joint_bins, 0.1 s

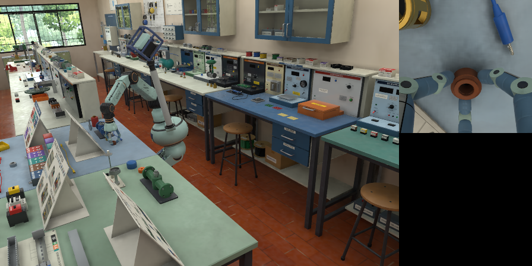R joints -56 34 80 -10 60 -81, 310 475 880, 0 0 -100, -79 62 0, 35, tips 0 -25 145, 23 13 146, -22 12 146. Torso joints 168. Base. Camera 17 2607 1723, -14 -92 -37, -98 17 -5

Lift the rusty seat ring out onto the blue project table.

128 128 128 128 128 128 77 128 126 128 130 129 128 126 129 128 128 128 128 128
